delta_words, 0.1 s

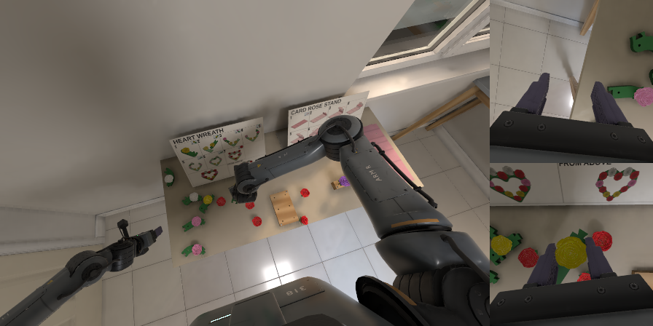R -30 779 183, -15 93 32, 89 -1 45, 43. L -406 785 -21, -10 95 28, 94 0 33, 66. Base. Camera 892, 0 93 36, 100 0 0

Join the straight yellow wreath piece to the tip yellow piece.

R left 14 near 13 ccw 9 close 9 L right 0 B500500500
